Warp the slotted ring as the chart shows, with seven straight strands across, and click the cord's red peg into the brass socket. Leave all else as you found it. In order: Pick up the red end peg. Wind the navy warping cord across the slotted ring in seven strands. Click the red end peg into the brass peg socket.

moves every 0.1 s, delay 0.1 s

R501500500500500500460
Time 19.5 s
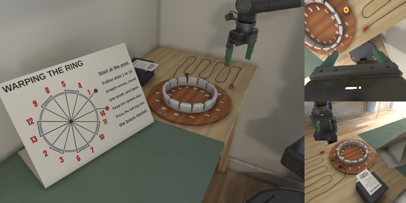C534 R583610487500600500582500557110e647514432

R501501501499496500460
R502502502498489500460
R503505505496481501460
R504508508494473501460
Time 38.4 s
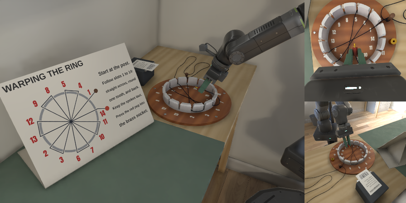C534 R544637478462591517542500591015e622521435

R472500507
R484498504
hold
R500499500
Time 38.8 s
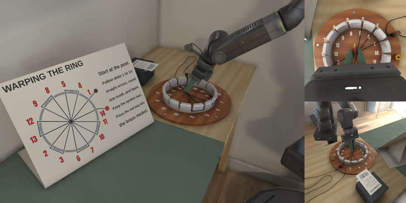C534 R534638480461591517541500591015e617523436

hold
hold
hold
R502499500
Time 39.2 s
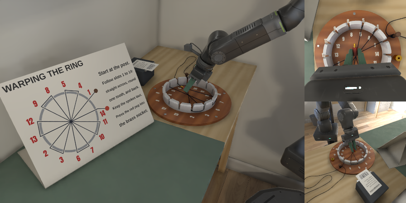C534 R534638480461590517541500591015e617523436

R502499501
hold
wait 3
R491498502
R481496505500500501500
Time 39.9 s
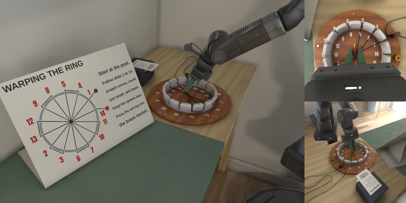C534 R534638481461590517541500591015e616523436

R476495507500499501500
R476494507501499502500
R475494507501499502500
R474494507
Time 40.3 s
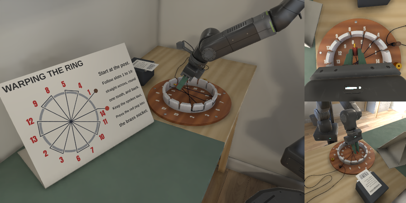C534 R525636483460590517540500592015e611527438

R472493507501499502500
R472493507501499503500
R471495507
R471498507
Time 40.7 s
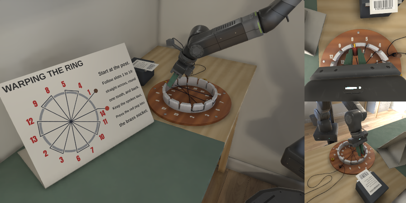C534 R516634485460590517539500592015e606529439

R472502507501499503500
R474505507
R476512506
R479517501501499502500
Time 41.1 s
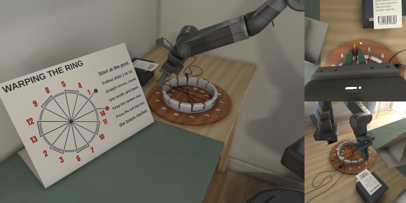C534 R506636488459589517538500592015e599534441

R480517491501497502500
R481513480500495502500
R485508471500495502500
R488502466500494502500
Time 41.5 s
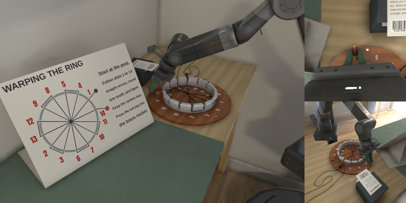C534 R497643483458589515534500594015e592540440

R493499463500494501500
R497498462499494501500
R503498462499495501500
R507498462499495501500
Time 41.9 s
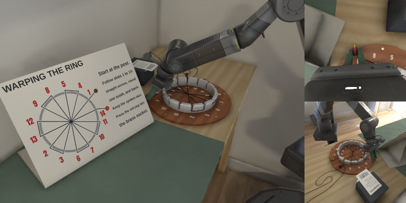C534 R496644472457589513527499596015e592539435

R510499463499495501500
R513498464498495501500
R516497468498497500500
R518495475499500500500
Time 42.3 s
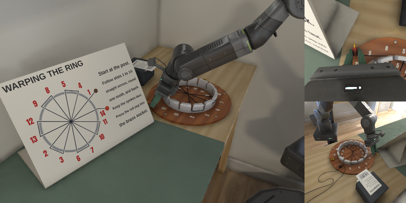C534 R500643459456589511521498598015e596535430

R513491489501507500500
R508487502502513499500
R504485512503516498500
R503485519504517499500
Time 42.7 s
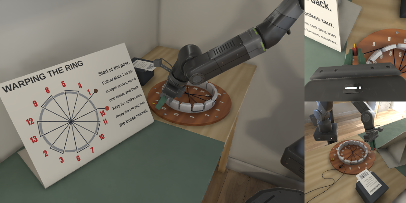C534 R505640455458589516529496596015e601532426

R503488522504517499500
R503491523504517498500
R503494523504517498500
R503496522504517498500
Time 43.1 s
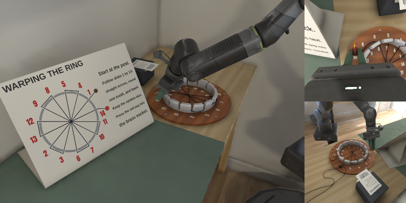C534 R506635463466589530552491585015e600532427

R506497521504517497500
R508497519504517497500
R512497516504516497500
R516498514503516497500
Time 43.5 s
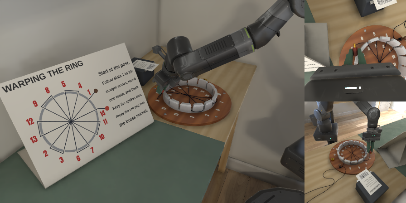C534 R509634473481588544573483567015e596535428

R520498511502517496500
R522499509502517496500
R522501507502517496500
R523503507502516496500
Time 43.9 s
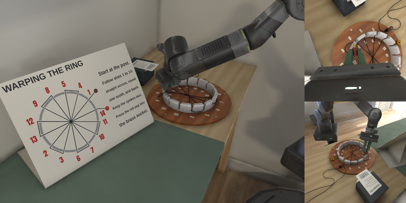C534 R515634477495587549584478549015e595536429

R522505506502516495500
R523505505501516495500
R525504505501514496500
R529502506500511498500
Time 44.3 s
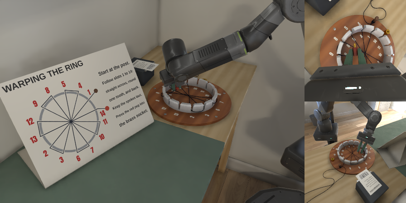C534 R525636480513586550592471527015e593538430

R530500506500507499500
R528499506499504499500
R520499504
R510499501500501499500
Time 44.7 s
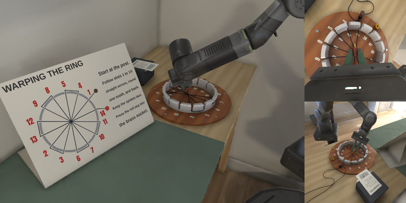C534 R535637482519586548594470517015e597535431

R505499500
hold
hold
R502499500
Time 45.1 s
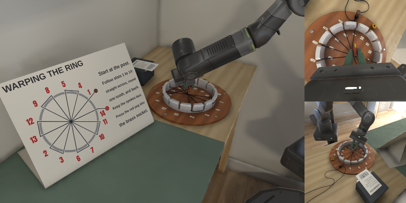C534 R537637483520586548594469515015e597534432

hold
hold
hold
hold
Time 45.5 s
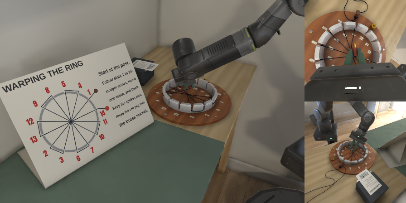C534 R538637483521585548594469516015e597534432

hold
hold
R509499502
R518499504499500500500
R523498505499500499500
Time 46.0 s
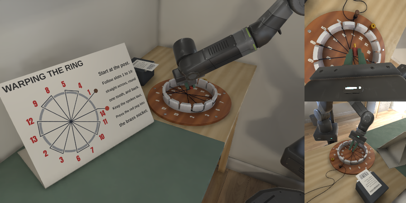C534 R540637483520586548594469516015e598534432

R524497505
R525497505
R526496505
R526496504
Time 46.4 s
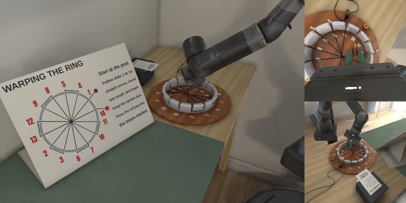C534 R548636485520586547594469516015e604530433

R526495505499500498500
R526495505
R527495506500501498500
R529496506500501499500
